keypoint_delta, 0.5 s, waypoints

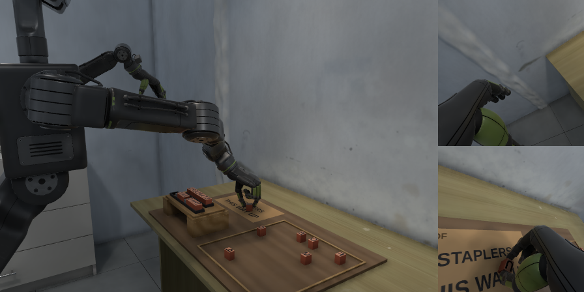R 98 428 1094, 5 100 0, 99 -5 -13, 9, tips 15 29 124, 15 62 126, 6 44 74, -10 40 66, -21 39 59. L -282 108 1430, -1 100 0, -81 -1 -59, 96, tips 15 12 123, 21 -106 124, 4 -106 125, -13 -107 122, -28 -104 102. Base. Camera 462, 0 20 98, 100 1 0

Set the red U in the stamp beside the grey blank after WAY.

R496476499510499498492499503t501512498i501490497m500500495r500500495l501501495 L500500500500500500500500500 B500500500
